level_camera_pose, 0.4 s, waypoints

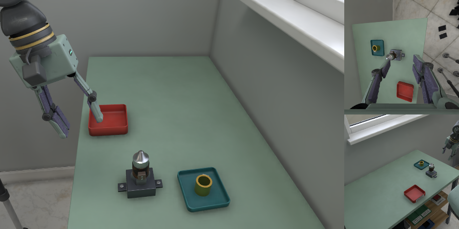R -148 323 405, 35 94 -5, -92 33 -21, 56. Camera 573, 5 59 80, 100 -8 0
R463581351535594495408533479056

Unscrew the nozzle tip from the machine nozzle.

R477587358517599497403517518056
